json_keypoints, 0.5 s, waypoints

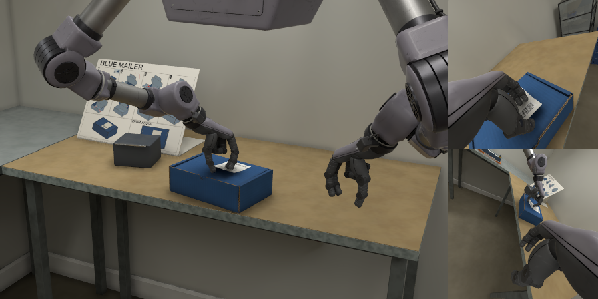R 120 -189 957, 0 0 -100, 34 94 0, 52, tips 15 14 124, 24 81 125, 5 80 126, -11 40 66, -27 38 59. L 232 217 896, -4 -16 -99, -93 35 -2, 36, tips 15 -18 123, 22 -69 125, 5 -69 125, -11 -40 65, -27 -38 59. Base. Camera -893 -633 1415, 76 57 -32, 60 -80 1
{"right": {"points": [120.0, -189.1, 1077.1, 108.0, -223.1, 957.1, 132.4, -155.7, 957.0], "thumb": [15.0, 13.8, 123.9], "index": [23.5, 80.5, 125.3], "middle": [5.0, 80.3, 125.7], "ring": [-11.3, 40.2, 66.2], "little": [-27.0, 37.6, 59.5]}, "left": {"points": [236.0, 235.9, 1014.1, 205.3, 226.9, 895.0, 257.9, 207.0, 896.3], "thumb": [15.4, -17.8, 123.5], "index": [22.4, -68.9, 125.2], "middle": [5.0, -69.1, 125.1], "ring": [-11.3, -39.9, 65.1], "little": [-27.1, -38.0, 59.1]}, "base": [0.0, 0.0, 0.000]}

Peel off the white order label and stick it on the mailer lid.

{"right": {"points": [120.5, -190.0, 1077.4, 108.5, -223.8, 957.4, 132.9, -156.6, 957.3], "thumb": [15.1, 13.7, 123.9], "index": [23.4, 80.8, 125.3], "middle": [5.0, 80.1, 125.7], "little": [-27.1, 37.6, 59.5]}, "left": {"points": [251.6, 229.1, 1010.1, 193.9, 231.2, 898.9, 259.7, 203.7, 887.6], "thumb": [15.3, -12.7, 124.6], "index": [23.8, -78.6, 125.2], "middle": [5.0, -81.5, 125.7], "ring": [-11.4, -39.9, 65.5], "little": [-27.4, -37.9, 59.3]}, "base": [0.2, -0.9, 0.001]}
